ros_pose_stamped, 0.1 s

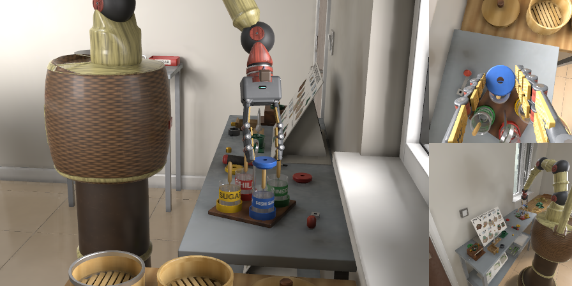R 496 -501 184, 8 -42 -90, -98 -18 -1, 54. Camera 472 -1832 603, -7 96 -29, 100 7 1
pose: {position: {x: 0.4959, y: -0.5011, z: 0.1836}, orientation: {x: 0.749, y: -0.624, z: 0.171, w: 0.139}}
gripper: {position: 0.0538}

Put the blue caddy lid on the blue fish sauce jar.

pose: {position: {x: 0.4959, y: -0.4782, z: 0.1855}, orientation: {x: 0.787, y: -0.578, z: 0.177, w: 0.127}}
gripper: {position: 0.0443}
